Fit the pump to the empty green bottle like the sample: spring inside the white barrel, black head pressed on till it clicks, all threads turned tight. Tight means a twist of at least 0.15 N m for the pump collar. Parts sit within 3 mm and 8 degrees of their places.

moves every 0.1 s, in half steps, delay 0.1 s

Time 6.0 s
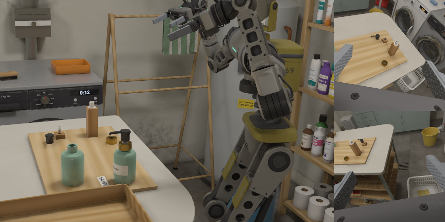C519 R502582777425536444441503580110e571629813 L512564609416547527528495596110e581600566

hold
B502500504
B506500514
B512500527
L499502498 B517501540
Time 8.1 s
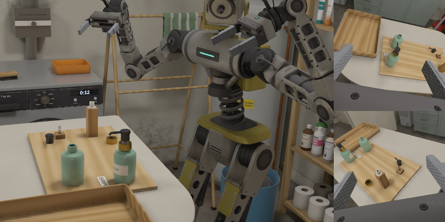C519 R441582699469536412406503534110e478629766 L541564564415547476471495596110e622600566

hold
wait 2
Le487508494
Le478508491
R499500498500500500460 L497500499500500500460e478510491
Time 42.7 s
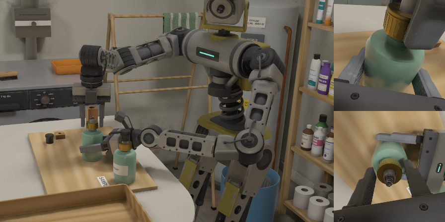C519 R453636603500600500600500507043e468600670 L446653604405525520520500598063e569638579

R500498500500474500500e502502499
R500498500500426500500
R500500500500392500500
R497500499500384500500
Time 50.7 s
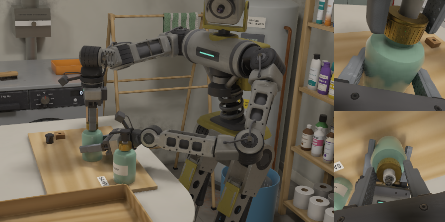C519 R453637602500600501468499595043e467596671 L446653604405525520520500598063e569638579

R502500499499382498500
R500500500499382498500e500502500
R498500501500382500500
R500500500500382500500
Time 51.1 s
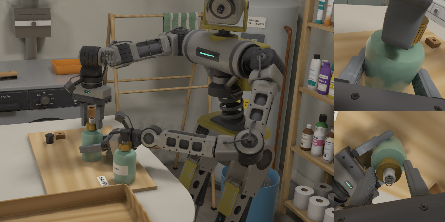C519 R453637602500600500406500534043e467595672 L446653604405525520520500598063e569639579

R500498500498382501500
R500500500500382500500
R500500500500382500500
R501500497500382500500
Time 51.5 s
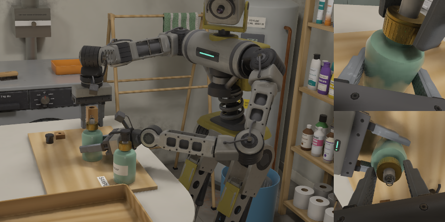C519 R453637602500600500415500448043e466594672 L446653604405525520520500598063e569639579

R500500500500382500500
R500500500500382500500
R498500501500382500500
R500500500500390500500
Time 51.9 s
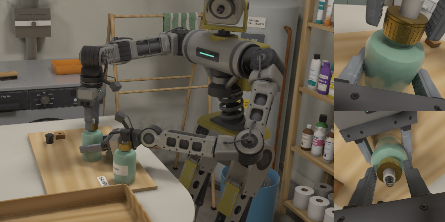C519 R453637602500600500487500401043e466593673 L446653604405525520520500598063e569639579

R500500500500432500500
R500500500500476500500
hold
hold
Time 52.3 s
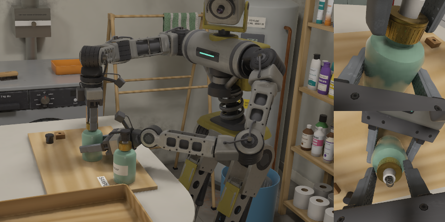C519 R453637602500600500529500404043e465592673 L446653604405525520520500598063e569639579

R500500500500500500485
hold
hold
hold
R500500500500508500500
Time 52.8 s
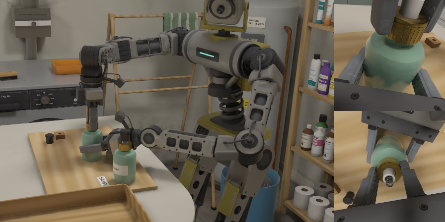C519 R453637602500600500529500404035e465592673 L446653604405525520520500598063e569639579

R500500500500550500490
R500500500500594500500
R500500500500614500500e503510497
R500500500500618500500
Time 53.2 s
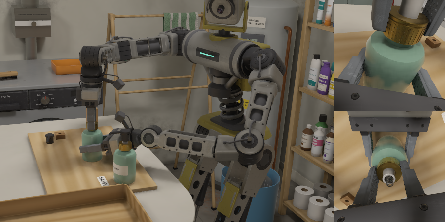C519 R453637602500600500493500400035e465592673 L446653604405525520520500598063e569639578

R500500500500618500500
R500500500500618500500
R500500500500618500500
R500500500500618500500
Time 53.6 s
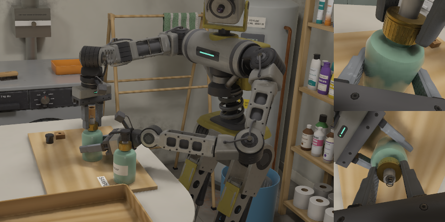C519 R453637602500600500418500443035e466594672 L446653603405525520520500598063e569638579

R500500500500616500500
R500500500500616500500
R500500500500618500500e504514499
R500500500500618500500
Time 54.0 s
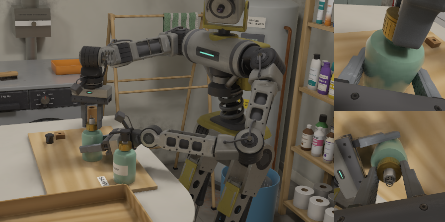C519 R453637602500600500404500528035e466595672 L446653603405526520520500598063e569638579

R500500500500618500500
R500500500501618502500
R500500500501618502500
R500500500501618502500
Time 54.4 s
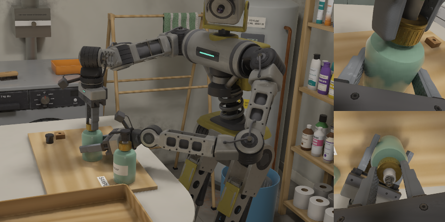C519 R453637602500600500462500593035e467597671 L446653604405526520520500598063e569638579

R498500501500618500500
R498500501500618500500
R500500500500618500500
R500500500501608502500
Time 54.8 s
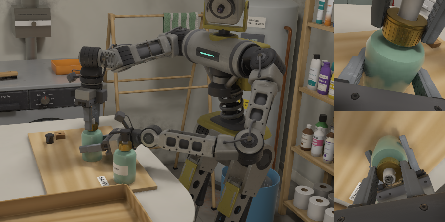C519 R453637602501600500548500587035e467598671 L446653604405526520520500598063e569638579

R500500500501570502500
R499500498500528500500e506508498
L500500500
hold
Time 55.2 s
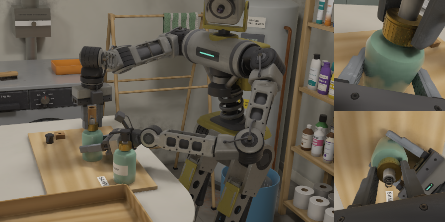C519 R453637602500600500586500552035e468600670 L447653604405526520521500598063e569638578

hold
R500500500500510500500
R500500500500518500500
R500500500500514500500
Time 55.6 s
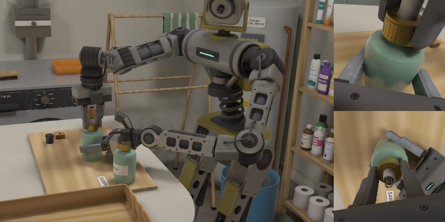C519 R453637602500600500587500549035e468600670 L447653604405525520521500598063e569638578

hold
hold
R500500500500504500518
hold
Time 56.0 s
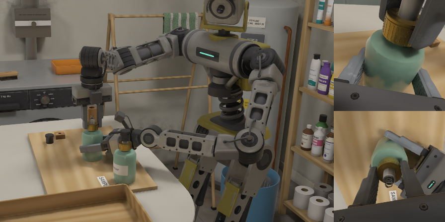C519 R453637602500600500589500545034e468600670 L447653604406526521522500598063e569638578

hold
hold
R499498498498498501500
R499486498496490501500
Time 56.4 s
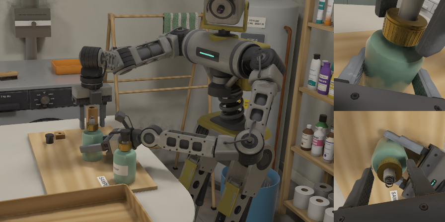C519 R453637602500600500590500544052e468600670 L447653604405526520520500598063e569639579

R498472501494480502500
R496448499489462504500
R493432498483446506500
R490430502482438509500e472468529
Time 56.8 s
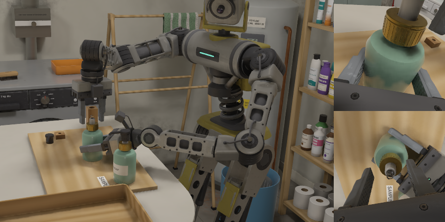C519 R452631602498600495581504558052e466598672 L447653604405526520520500598063e569639579

R485440505483436511500e471470536
R478454510482436515500
R471466515483436517500
R463480520483438519500
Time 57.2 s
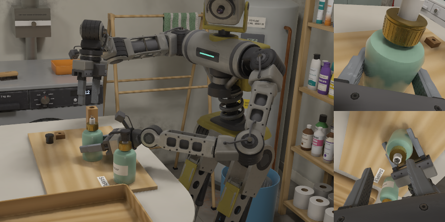C519 R449618603496598480544520587052e460593680 L447653604405525520520500598063e569639579

R456494527482438521500
R450510533484438525500
R443520538484438527500
R439532542485440529500
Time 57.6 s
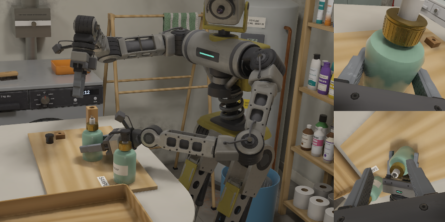C519 R439616609493593465495535594052e453595693 L447653604405526520520500598063e569639579

R435540545486442531500
R434548547486444533500
R436552547485444535500
R443556542487446539500
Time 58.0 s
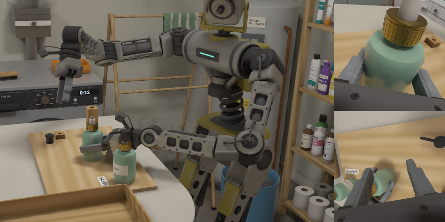C519 R425624619491587451448538576052e450603710 L447653604405526520520500598063e569639578

R452556537487446541500
R463556528488448543500
R474556522487450545500
R488552513489456540500
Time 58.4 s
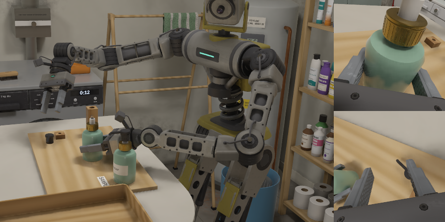C519 R415636627488578438413522544052e451612724 L447653604405526520520500598063e569639579

R494542506491466533500
R499532503495480521500
R500524500498492511500
R500514500
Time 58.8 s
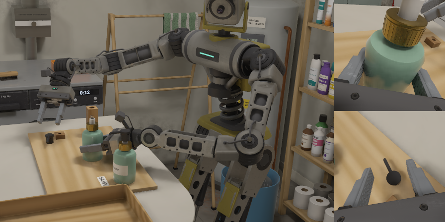C519 R413646629487570430402502519052e453617730 L447653604405526520520500598063e569639579

hold
hold
hold
R500510500
R500522500
